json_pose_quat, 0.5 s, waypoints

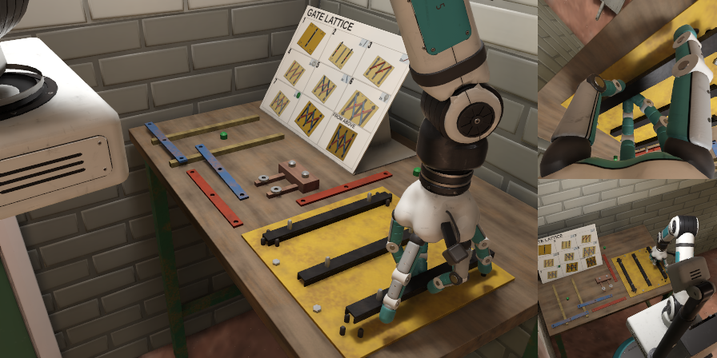R 507 -231 44, 0 0 -100, 8 100 0, 15, tips 0 -19 146, 93 -30 144, 7 12 146, -7 12 146, -89 -29 145. Base. Camera 40 -538 512, 48 71 -52, 83 -56 0
{"arm": {"position": [0.507, -0.231, 0.044], "rotation": [0.001, -0.040, -0.999, -0.002], "gripper": 0.015, "thumb": [0.000, -0.019, 0.146], "index": [0.093, -0.030, 0.144], "middle": [0.007, 0.012, 0.146], "ring": [-0.007, 0.012, 0.146], "little": [-0.089, -0.029, 0.145]}, "base": [0.000, 0.000, 0.000]}

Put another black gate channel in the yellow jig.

{"arm": {"position": [0.507, -0.229, 0.031], "rotation": [0.000, -0.039, -0.999, 0.007], "gripper": 0.000, "thumb": [0.000, 0.003, 0.132], "middle": [0.002, -0.004, 0.137], "ring": [0.000, -0.004, 0.136], "little": [-0.090, -0.030, 0.144]}, "base": [-0.001, 0.001, 0.000]}
